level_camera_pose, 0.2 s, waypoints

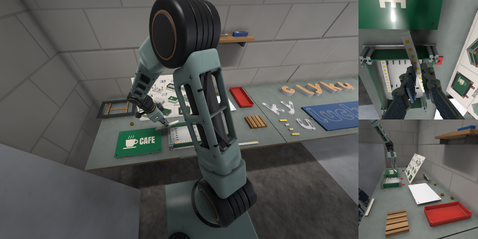R -77 579 444, 35 92 17, -43 -1 90, 13. Base. Head -8 50. Camera 691, 0 77 64, 100 0 0
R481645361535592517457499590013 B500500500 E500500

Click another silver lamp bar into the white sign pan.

R495645361537592511471500596000
